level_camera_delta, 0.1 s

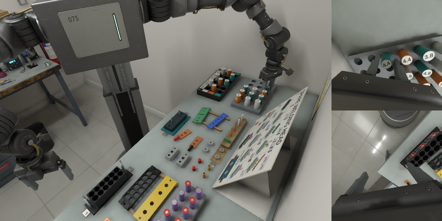R -460 570 353, 0 100 0, 97 0 25, 110. L 484 654 889, 0 100 0, -90 0 -43, 38. Base. Camera 713, -7 64 76, 99 12 0

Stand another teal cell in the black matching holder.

R500500500 L500500500500500500462 B500500500
